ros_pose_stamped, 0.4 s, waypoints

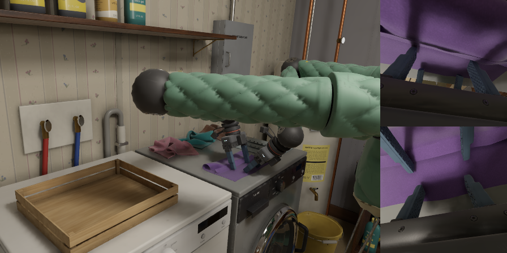R 537 1 17, 64 0 -77, -2 -100 -1, 70. L 591 4 17, -37 0 -93, -2 -100 1, 89. Base. Camera 35 944 449, 64 -72 -26, -74 -67 4
right_pose: {position: {x: 0.5370, y: 0.0005, z: 0.0171}, orientation: {x: -0.941, y: 0.011, z: -0.339, w: 0.002}}
right_gripper: {position: 0.0696}
left_pose: {position: {x: 0.5910, y: 0.0040, z: 0.0171}, orientation: {x: 0.982, y: -0.012, z: -0.189, w: 0.003}}
left_gripper: {position: 0.0887}
base: {forward: 0.0000, left: 0.0000, turn_left: 0.000}

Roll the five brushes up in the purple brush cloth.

right_pose: {position: {x: 0.5371, y: 0.0004, z: 0.0153}, orientation: {x: -0.941, y: 0.012, z: -0.338, w: 0.006}}
left_pose: {position: {x: 0.6001, y: 0.0041, z: 0.0161}, orientation: {x: 0.987, y: -0.013, z: -0.157, w: 0.004}}
